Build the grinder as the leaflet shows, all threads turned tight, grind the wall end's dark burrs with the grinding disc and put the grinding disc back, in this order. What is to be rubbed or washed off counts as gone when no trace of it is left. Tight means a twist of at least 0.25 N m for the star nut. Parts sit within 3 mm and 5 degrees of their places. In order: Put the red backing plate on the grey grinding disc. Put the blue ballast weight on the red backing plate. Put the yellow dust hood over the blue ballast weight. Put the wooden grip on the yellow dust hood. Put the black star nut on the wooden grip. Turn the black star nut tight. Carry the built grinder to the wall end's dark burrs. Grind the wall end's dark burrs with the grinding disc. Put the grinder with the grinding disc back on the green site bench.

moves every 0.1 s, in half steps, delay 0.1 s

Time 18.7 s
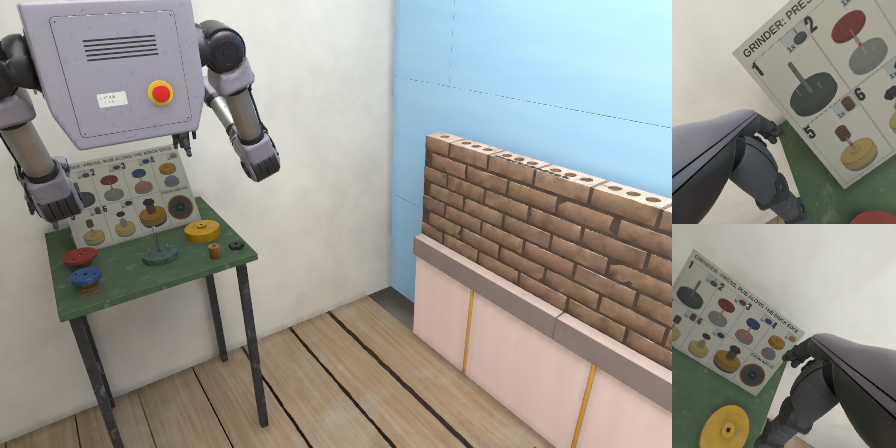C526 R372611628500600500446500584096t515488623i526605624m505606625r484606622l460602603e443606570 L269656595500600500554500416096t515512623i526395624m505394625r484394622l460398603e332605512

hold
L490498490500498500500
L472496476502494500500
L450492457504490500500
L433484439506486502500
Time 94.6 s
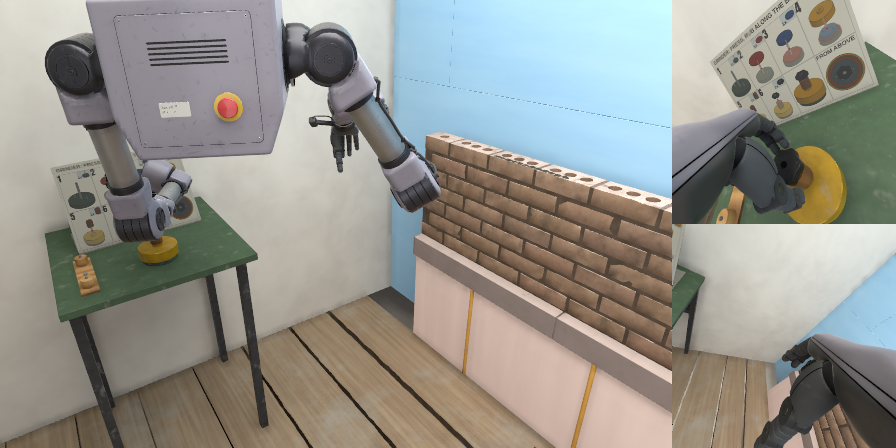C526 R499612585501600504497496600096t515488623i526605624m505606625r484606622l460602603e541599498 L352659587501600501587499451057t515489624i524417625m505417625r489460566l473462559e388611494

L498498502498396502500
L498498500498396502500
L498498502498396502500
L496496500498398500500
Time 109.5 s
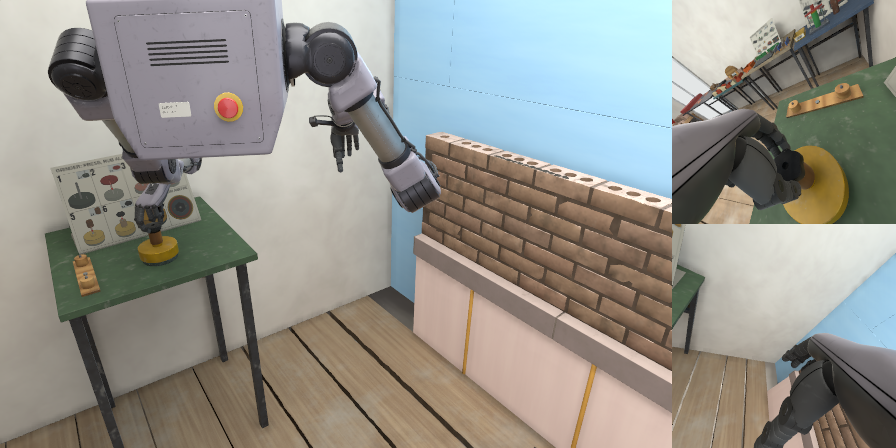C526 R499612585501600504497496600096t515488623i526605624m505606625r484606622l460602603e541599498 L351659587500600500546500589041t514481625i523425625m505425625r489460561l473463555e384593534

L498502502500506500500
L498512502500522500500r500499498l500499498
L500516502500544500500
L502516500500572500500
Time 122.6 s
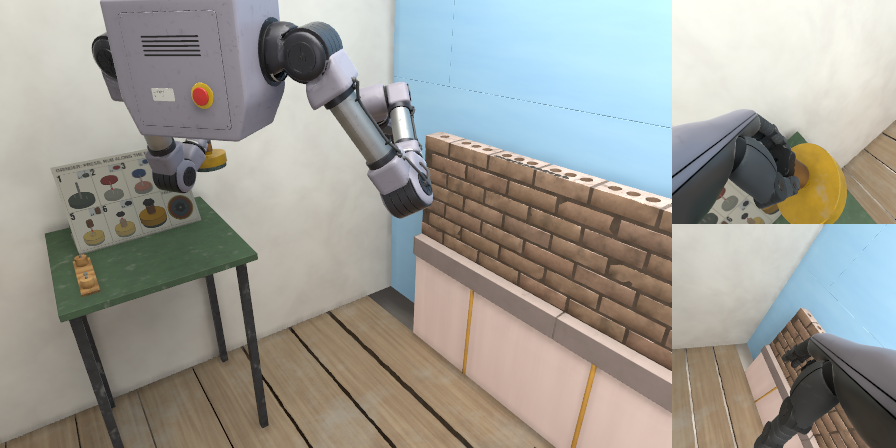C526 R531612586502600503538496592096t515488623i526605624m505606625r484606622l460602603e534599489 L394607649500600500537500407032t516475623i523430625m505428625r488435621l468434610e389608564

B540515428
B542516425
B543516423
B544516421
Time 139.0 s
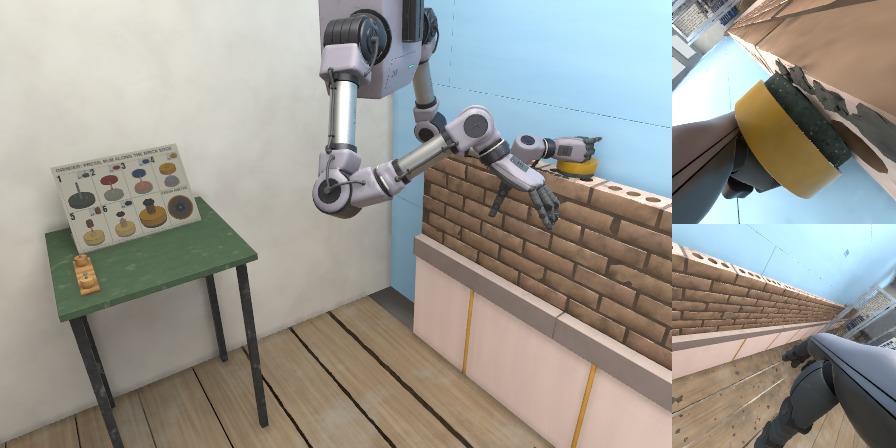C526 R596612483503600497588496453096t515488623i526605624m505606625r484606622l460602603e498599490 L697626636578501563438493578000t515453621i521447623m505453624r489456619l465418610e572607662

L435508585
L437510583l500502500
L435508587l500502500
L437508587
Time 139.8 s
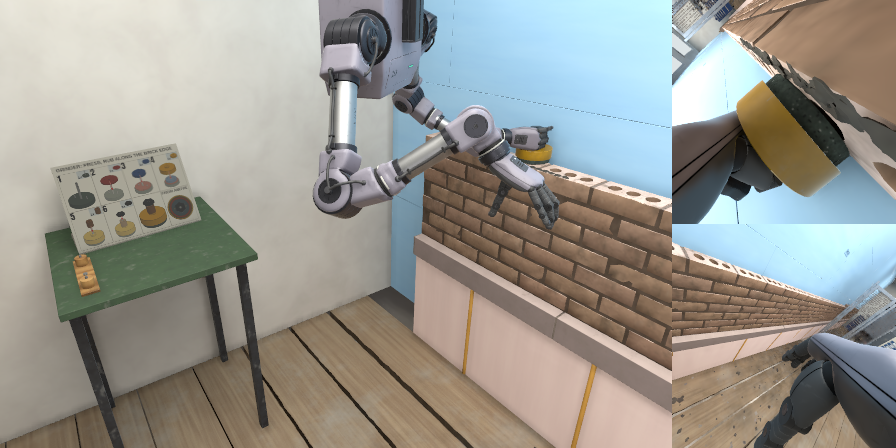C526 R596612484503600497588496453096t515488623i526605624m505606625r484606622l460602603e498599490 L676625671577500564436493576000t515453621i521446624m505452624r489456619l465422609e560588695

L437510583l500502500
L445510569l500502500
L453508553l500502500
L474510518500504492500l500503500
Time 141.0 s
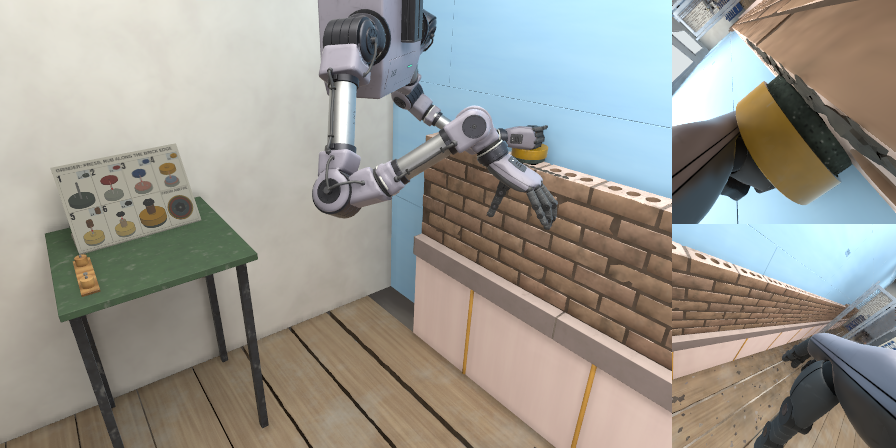C526 R595612485503600497588496453096t515488623i526605624m505606625r484606622l460602603e498599490 L679626666579501561439498579000t515454621i521447623m505453624r489456619l466426609e562593690

L543510404
L543508404
L545508402l500503500
L545510400
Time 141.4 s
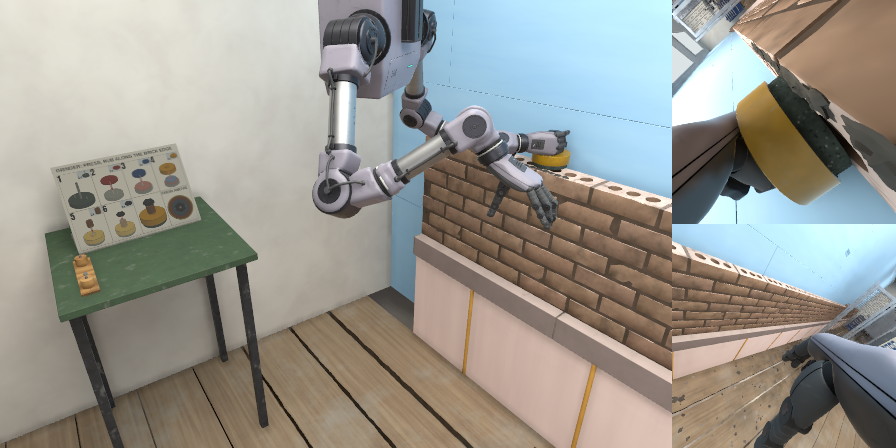C526 R595612485503600497588496453096t515488623i526605624m505606625r484606622l460602603e498599490 L689626651579500561439498579000t515454621i521447623m505453624r489456619l466427609e567602676

L545510404
L537510418l500503501
L527510434
L508510456
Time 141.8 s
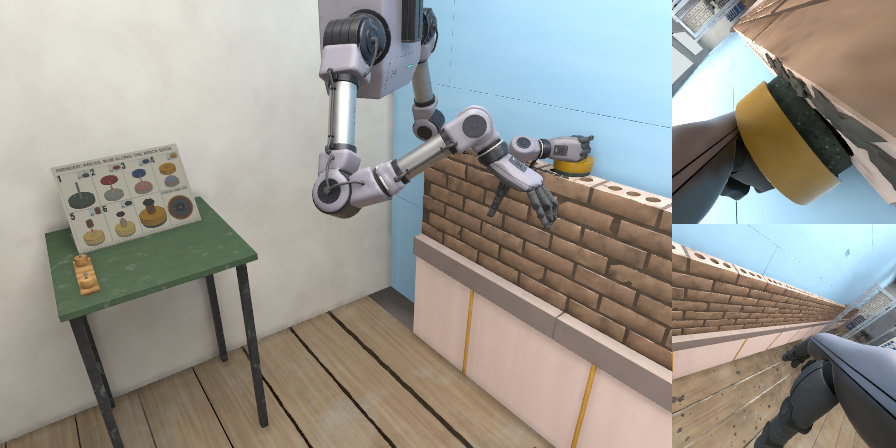C526 R595612485503600497588496453096t515488623i526605624m505606625r484606622l460602603e498599490 L700626634579500561439499579000t515454621i521447623m505453624r489456619l467427609e576608658

L494510476
Ll500502500
hold
L488510488500494494500
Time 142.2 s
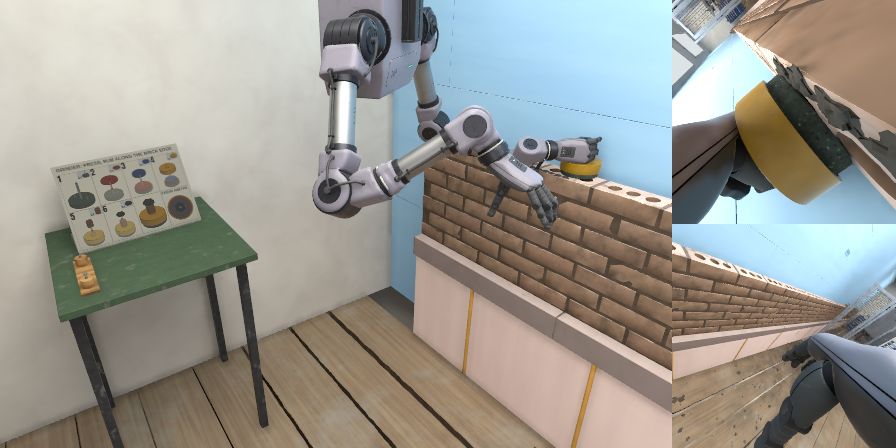C526 R595612485503600497588496453096t515488623i526605624m505606625r484606622l460602603e498599490 L702625630580501561439498580000t515454621i521447623m505453624r489456619l466427609e579608654

L480512502508494498500
L470512522516492502500
L451512551514494502500l500502500
L435514575l500502500
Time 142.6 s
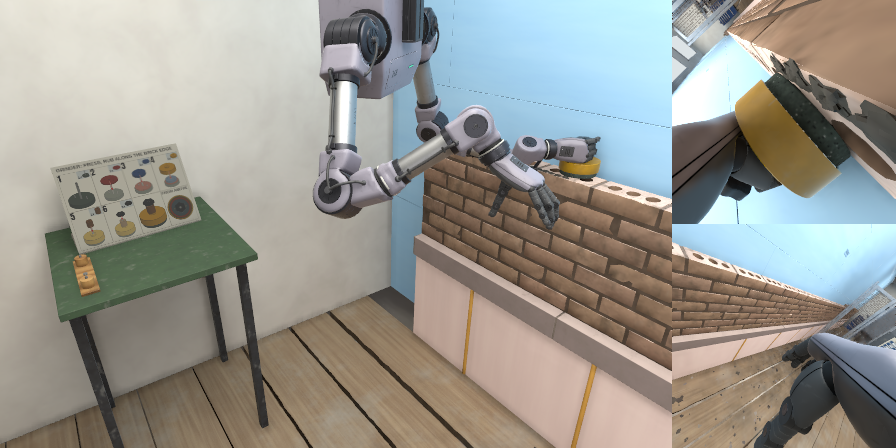C526 R596612483503600497588496453096t515488623i526605624m505606625r484606622l460602603e498599490 L701625633578500562438493578000t515452620i521446624m505453624r489456619l467428609e577608655

L429516587l500502500
L433514587l500503500
L431514589
L429514593
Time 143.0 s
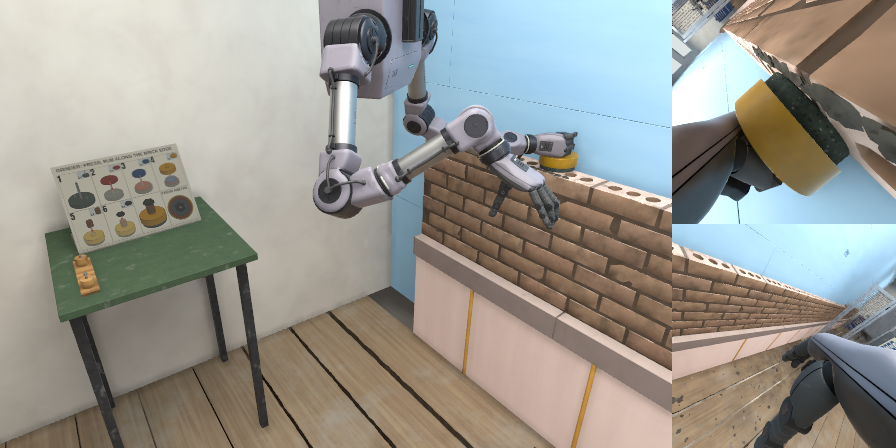C526 R596612484503600497588496453096t515488623i526605624m505606625r484606622l460602603e498599490 L689625650577500564436493577000t515452620i521446624m505453624r489456619l467429609e568604671

L433512591
L429512585
L429514585
L429512583l500502500
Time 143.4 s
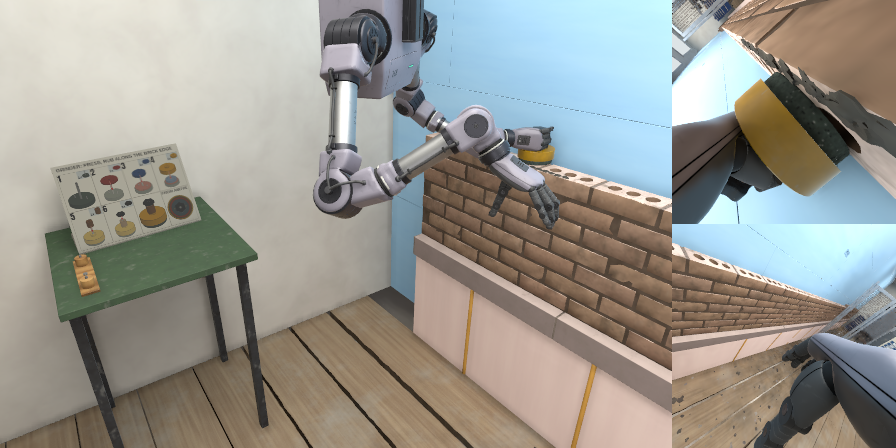C526 R596612484503600497588496453096t515488623i526605624m505606625r484606622l460602603e498599490 L677625668577500564436493576000t515452620i521445624m505453624r489456619l467429609e561592691

L431512587508504498500
L435512585
L441512571l500502500
L451512555508504496500
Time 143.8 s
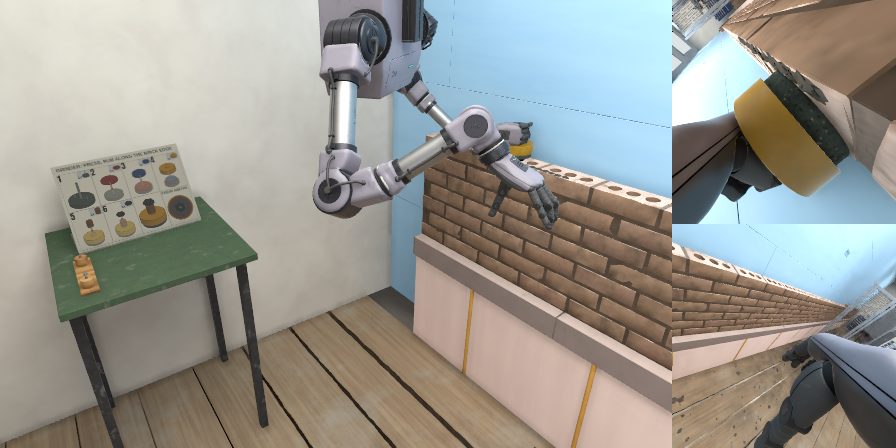C526 R595612484503600497588496453096t515488623i526605624m505606625r484606622l460602603e498599490 L666625685577501564436493577000t515452620i521445624m505453624r489456619l467429609e559575707

L472512518500504490500
L490514480492504486500l500502500
L511514446
L531512414502504492500l500503500
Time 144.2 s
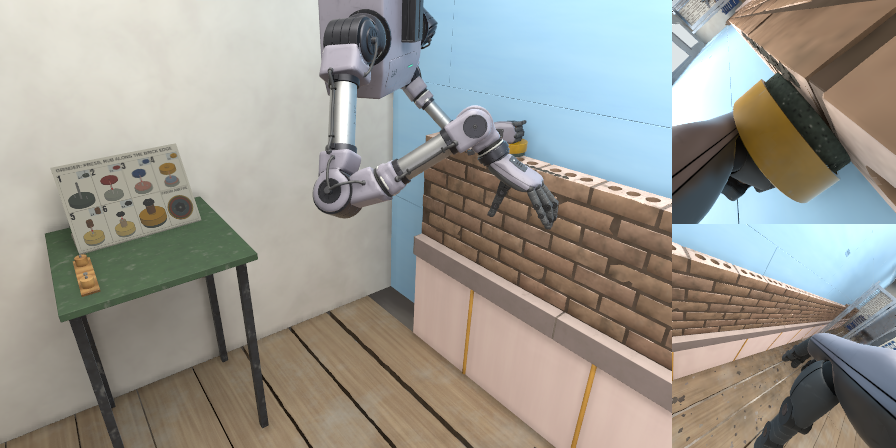C526 R595612485503600498588496453096t515488623i526605624m505606625r484606622l460602603e498599490 L664626688577502564436499577000t514453621i521447623m505453624r489456619l467428609e559572709

L543510398
L543512400
L541512408
L547512407
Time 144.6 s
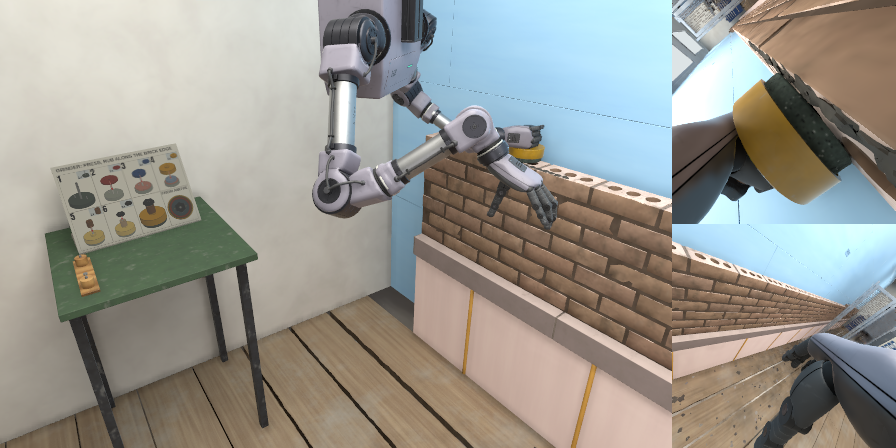C526 R595612485503600497588496453096t515488623i526605624m505606625r484606622l460602603e498599490 L675626670579502561439498579000t515453621i521447623m505453624r489456619l467428609e560585698

L545512402
L541512404
L545512406
L549512407
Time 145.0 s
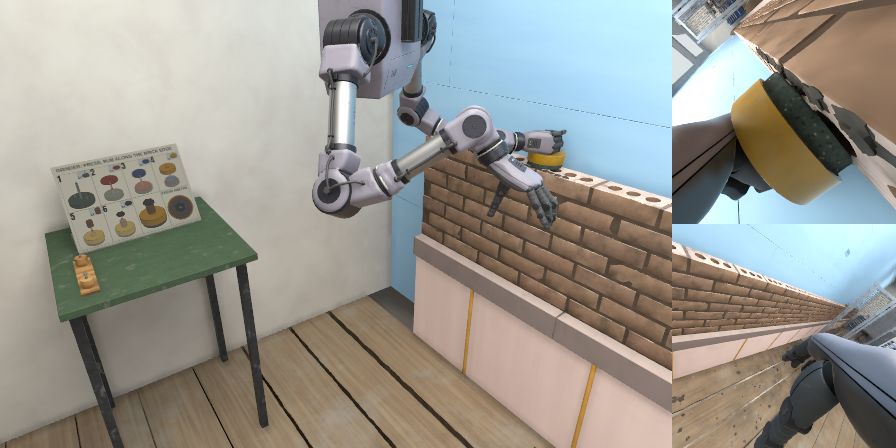C526 R595612485503600497588496453096t515488623i526605624m505606625r484606622l460602603e498599490 L686626652580502560440497580000t515453620i521447624m505453624r489456619l467428609e564599681

L549510407
L543512410
L531512416
L521512434500494494500
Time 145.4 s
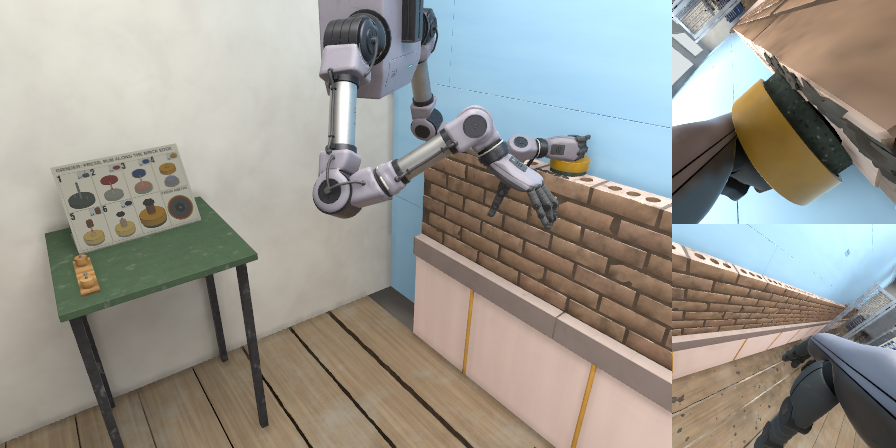C526 R595612485503600497588496453096t515488623i526605624m505606625r484606622l460602603e498599490 L698625635579500561439498579000t515453621i521447624m505453624r489456619l467428609e574607661

L502512474508494500500
L480512514516494504500
L455514550
L439516579508498498500l500502500
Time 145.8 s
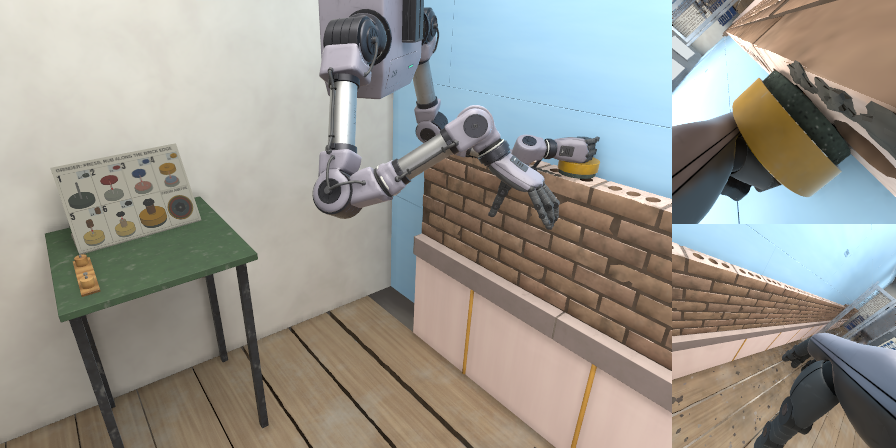C526 R596611483503600497588496453096t515488623i526605624m505606625r484606622l460602603e498599490 L699625634578501563437493577000t515452620i521446624m505453624r489456619l467430609e575608657

L431514591
L431514589
L431512583l500502500
L431512587
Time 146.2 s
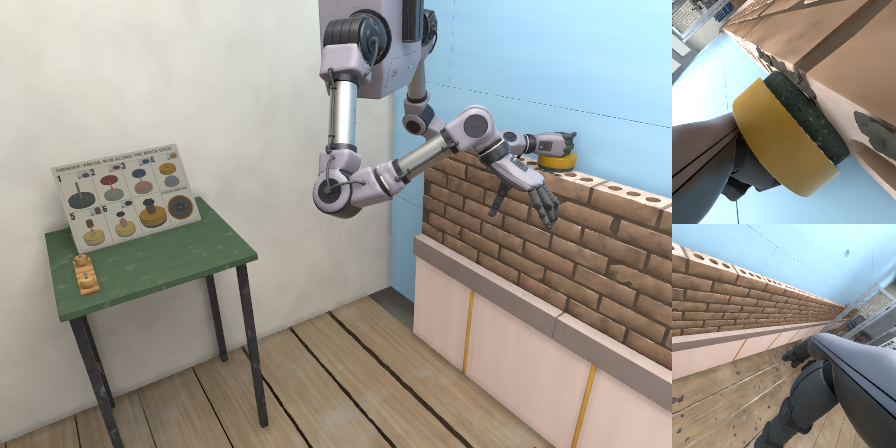C526 R595612484503600497588496453096t515488623i526605624m505606625r484606622l460602603e498599490 L689625650577501564436493577000t515451620i521445624m505453624r489456619l467430609e568604671

L435512587
L425518589t505473483l500502500
L429512583m500510495
L427514583
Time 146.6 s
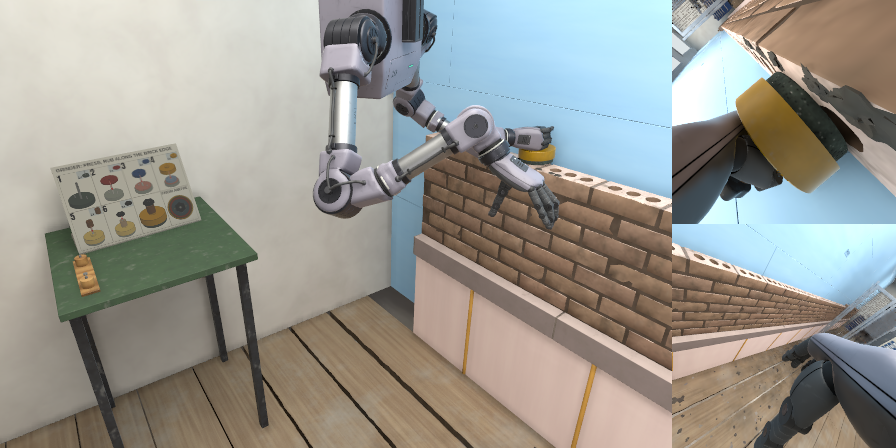C526 R596612484503600497588496453096t515488623i526605624m505606625r484606622l460602603e498599490 L678625669576501565436493576000t515451620i521445624m505452624r489456619l467430609e561592691

L429514583
L435512581i498519491
L439512573
L451510557
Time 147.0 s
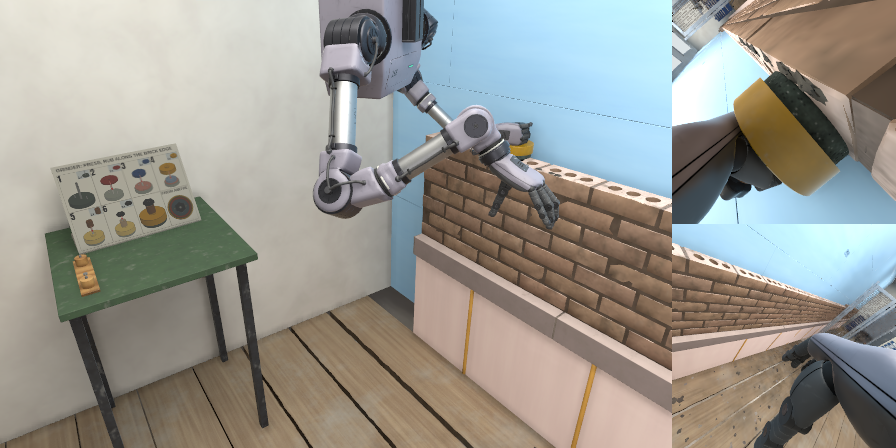C526 R595612484503600497588496453096t515488623i526605624m505606625r484606622l460602603e498599490 L666625685577502564436493577000t515451620i521445624m505453624r489456619l467430609e559575707

L466514536
L476512516
hold
hold
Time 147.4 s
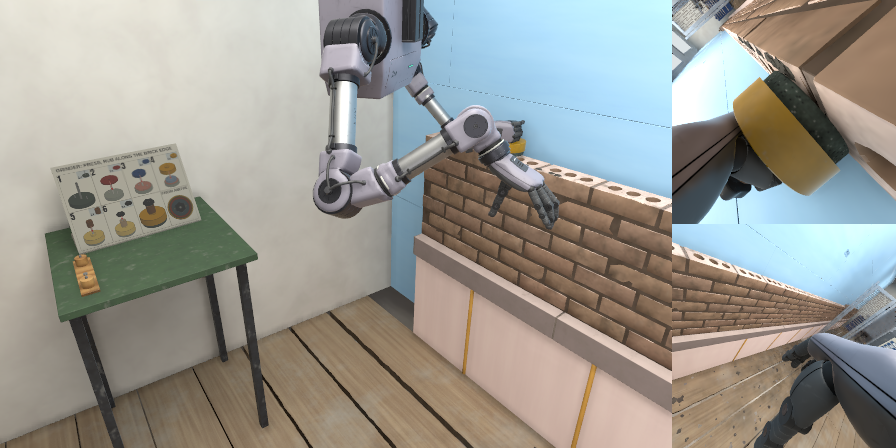C526 R596612484503600497588496453096t515488623i526605624m505606625r484606622l460602603e498599490 L663625691577502564436493576000t515451620i521445624m505453624r489456619l467431609e560567711

L490514488500504490500
L498514468494506484500
L517512438496506488500t505472482l500502500
L535512410
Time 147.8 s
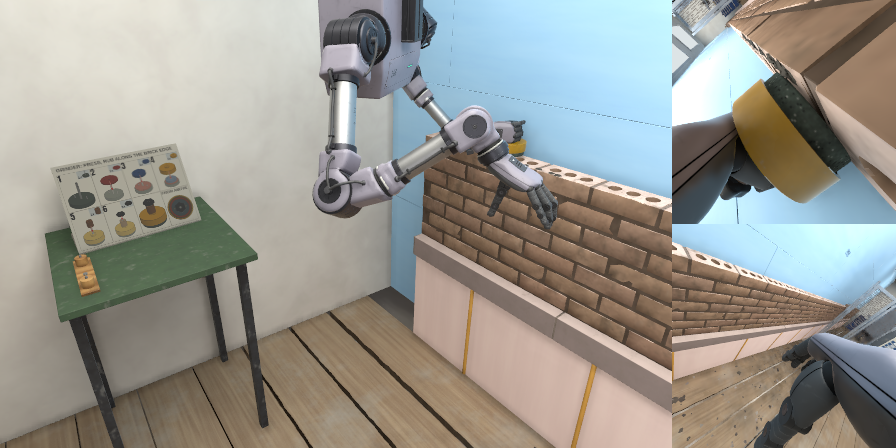C526 R595612486503600498588496454096t515488623i526605624m505606625r484606622l460602603e499599490 L664626689578502563437498578000t515452620i521447624m505454624r489456619l467429609e559571710

L543510398
L543512400
L543512406
L547512405
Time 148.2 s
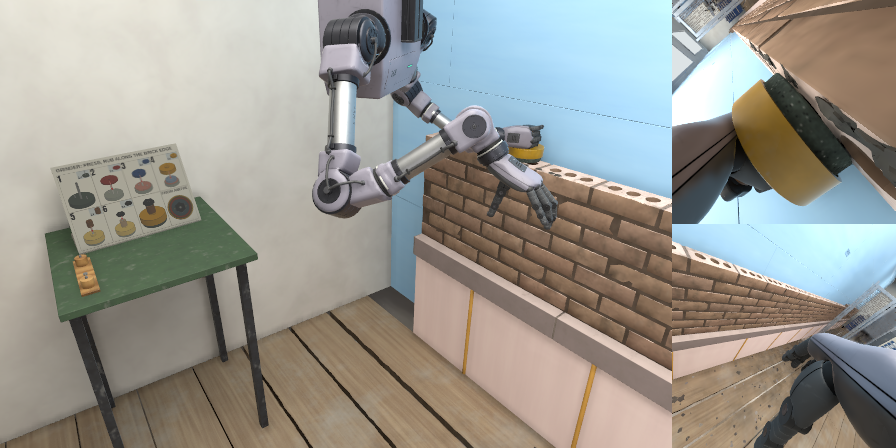C526 R595612485503600497588496453096t515488623i526605624m505606625r484606622l460602603e498599490 L675626671579503561439497579000t515453620i521447624m505454624r489456619l467429609e560585699

L547512399500492488500
L545512402
L545514406
L547514409
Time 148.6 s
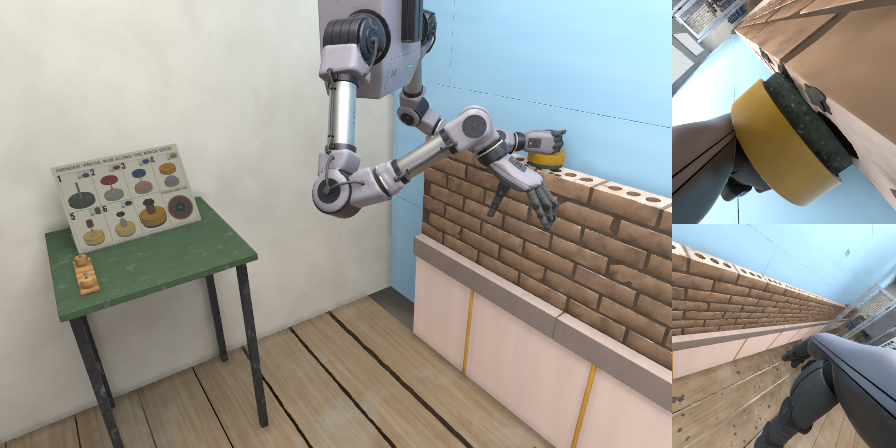C526 R595612485503600497588496453096t515488623i526605624m505606625r484606622l460602603e498599490 L686626652580503560440498580000t515453620i521447624m505454624r489456619l467429609e565599681

L549512409
L547512407
L537514414
L525512440502492490500
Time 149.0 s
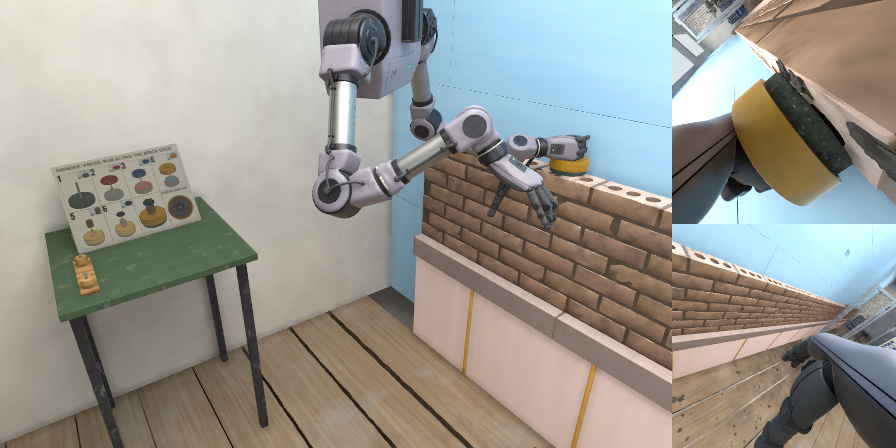C526 R595612484503600497588496453096t515488623i526605624m505606625r484606622l460602603e498599490 L698625635580502560440498580000t515453620i521447624m505454624r489456619l467429609e573607661

L502514478510492496500
L480514514518492502500
L457514550
L439516579510494496500
